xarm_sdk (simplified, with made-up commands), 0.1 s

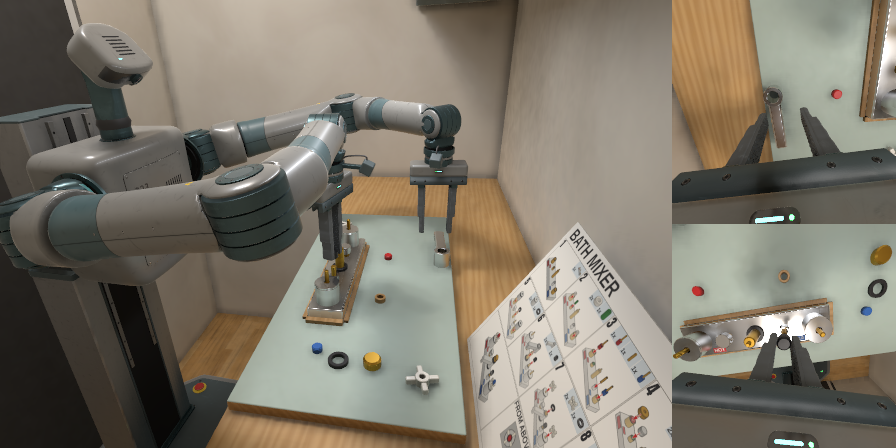R 491 48 132, 0 0 -100, -26 -97 0, 23. L 705 240 114, 0 0 -100, -100 -10 0, 55. Base. Camera 713 -698 556, -25 87 -42, 97 25 -5
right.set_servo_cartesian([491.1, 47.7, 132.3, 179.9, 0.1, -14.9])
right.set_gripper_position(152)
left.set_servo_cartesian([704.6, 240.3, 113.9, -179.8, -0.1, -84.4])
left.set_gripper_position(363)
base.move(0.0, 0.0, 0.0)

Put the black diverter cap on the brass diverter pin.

right.set_servo_cartesian([491.3, 47.6, 125.9, 179.9, -0.1, -14.9])
right.set_gripper_position(112)
left.set_servo_cartesian([704.2, 240.2, 113.8, -179.8, -0.1, -84.4])
